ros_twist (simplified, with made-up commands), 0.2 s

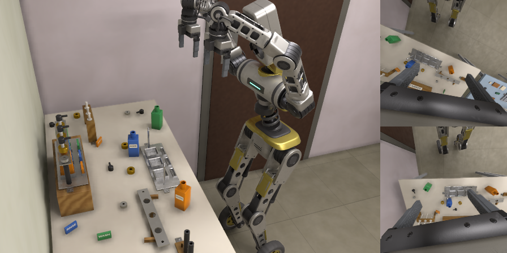R 357 -193 1335, 0 0 -100, 0 100 0, 110. L 399 78 1373, 0 0 -100, 0 100 0, 110. Base. Camera 1170 1146 1983, -44 -70 -56, -86 51 3

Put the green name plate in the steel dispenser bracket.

right_twist: {linear: {x: 0.000, y: 0.000, z: 0.000}, angular: {x: 0.00, y: 0.00, z: 0.00}}
right_gripper: {position: 0.110}
left_twist: {linear: {x: 0.000, y: 0.000, z: 0.000}, angular: {x: 0.00, y: 0.00, z: 0.00}}
left_gripper: {position: 0.110}
cmd_vel: {linear: {x: 0.153, y: 0.000}, angular: {z: -0.03}}
